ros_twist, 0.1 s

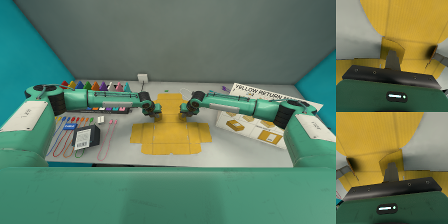R 576 -105 40, 11 27 -96, 1 -96 -27, 0. L 574 72 40, 12 -27 -95, 1 -96 27, 0. Base. Head 0 55. Camera 129 0 733, 57 0 -82, 0 -100 0

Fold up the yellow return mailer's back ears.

right_twist: {linear: {x: -0.029, y: -0.170, z: 0.086}, angular: {x: -0.30, y: 0.15, z: 0.07}}
right_gripper: {position: 0.000}
left_twist: {linear: {x: -0.017, y: 0.172, z: 0.077}, angular: {x: 0.25, y: 0.17, z: -0.01}}
left_gripper: {position: 0.000}
cmd_vel: {linear: {x: 0.000, y: 0.000}, angular: {z: 0.00}}
head: {pan: 0.00, tilt: 0.00}
